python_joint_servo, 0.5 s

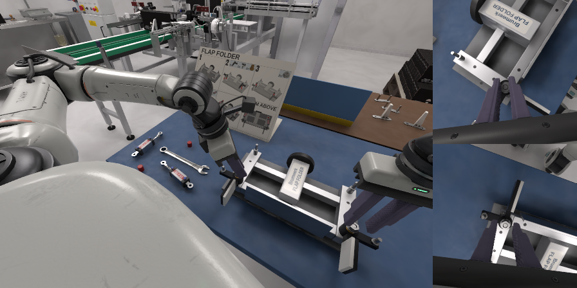R joints 87 14 -80 88 -93 99 -132, 461 -21 107, 0 0 -100, -42 91 0, 30. L joints 89 82 -89 137 -99 67 23, 392 249 94, 35 -24 -91, -57 -82 0, 16. Torso joints 354. Base. Camera 127 61 480, 50 54 -67, 73 -68 0
right.servo_j([1.523, 0.248, -1.392, 1.530, -1.627, 1.735, -2.305])
right.gripper.move(0.030)
left.servo_j([1.560, 1.424, -1.557, 2.389, -1.734, 1.172, 0.396])
left.gripper.move(0.016)
torso.move(0.354)
base.move(0.000, 0.000, 0.000)

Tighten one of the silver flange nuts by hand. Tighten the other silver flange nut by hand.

left.servo_j([1.573, 1.424, -1.542, 2.390, -1.711, 1.190, 0.395])
left.gripper.move(0.029)
